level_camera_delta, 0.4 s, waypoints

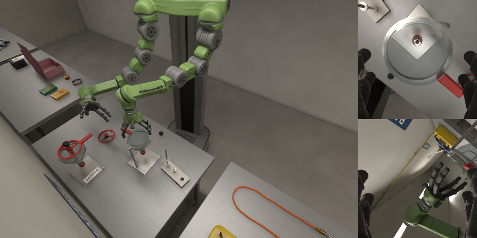R -507 767 762, 52 0 -85, 65 65 40, 126, tips 19 -74 147, 18 74 147, -18 74 147, -18 -74 147. L -258 791 655, -1 100 -4, -99 -1 -14, 124, tips 19 70 147, 18 -70 147, -18 -70 147, -18 70 147. Base. Camera 1073, -3 73 69, 100 4 0

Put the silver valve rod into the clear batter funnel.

R500500501t500500500r500501500 L533467509464504498468t500486500i500520500m500519500r500481500 B500500500
